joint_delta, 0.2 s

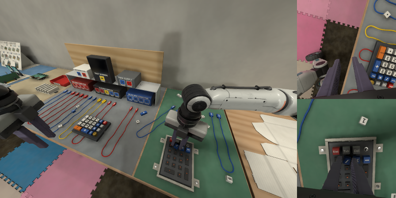R joints 86 48 -88 128 87 -90 118, 346 -167 51, 1 0 -100, -62 -78 0, 22. L joints 92 70 -80 114 -85 100 -51, 398 336 126, 0 0 -100, 100 -9 0, 29. Torso joints 297. Base. Head -8 39. Camera 155 -12 477, 77 -11 -63, -14 -99 0

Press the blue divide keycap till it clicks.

R500500500500500500500486 B500500500
